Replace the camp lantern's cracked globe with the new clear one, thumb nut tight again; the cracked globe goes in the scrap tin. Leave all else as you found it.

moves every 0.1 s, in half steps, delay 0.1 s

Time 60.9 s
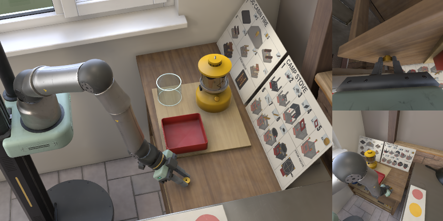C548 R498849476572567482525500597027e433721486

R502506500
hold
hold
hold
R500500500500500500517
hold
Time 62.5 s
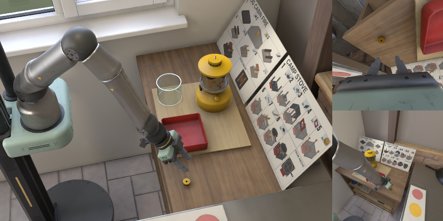C548 R499827483554583486521503598044e424702500

R530424593497486525530
R533426599499484524500
R530426595499486524500
R530428593499486524500
R530428597499484524500
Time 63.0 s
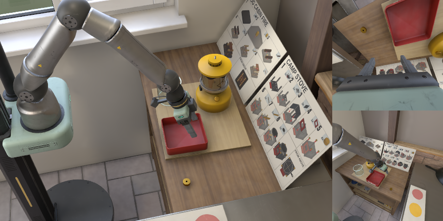C548 R507806509535593491506507600074e419692524

R528428593501484524500
R528428595503484522500
R530432597503484522500
R533440601503484520500
R536452606502484518500
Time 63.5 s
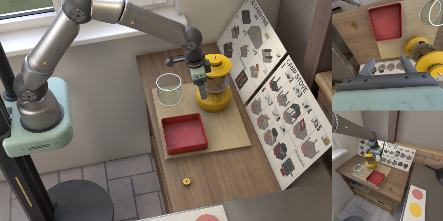C548 R516784538514599497488505599074e423695535

R536466612502484516500
R539480614502486514500
R538492612503486510500
R537500604503488508500
R531510587501490506500
